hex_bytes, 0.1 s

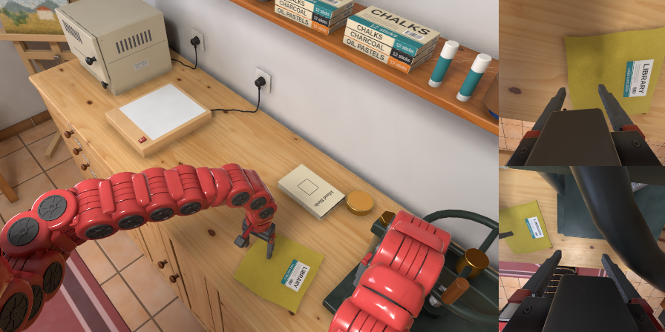R 271 767 316, 0 100 0, 68 0 -73, 80. L 27 959 536, 0 100 0, 86 0 -51, 64. Camera 1002, 0 75 67, 100 0 0

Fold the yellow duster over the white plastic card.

8008018008008008000008027F282C800800800325
